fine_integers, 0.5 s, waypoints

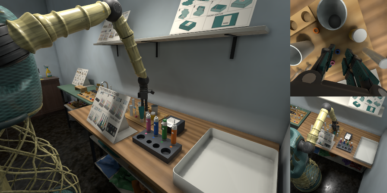R 773 -277 889, 0 -1 -100, -75 -66 0, 32. Base. Camera 7 -945 1335, 72 62 -32, 65 -76 -2
77273,-27665,88928,28570,-12989,99,3162,0,0,0

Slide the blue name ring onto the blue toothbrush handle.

77273,-27665,83128,28577,-12990,122,3162,13,2,3
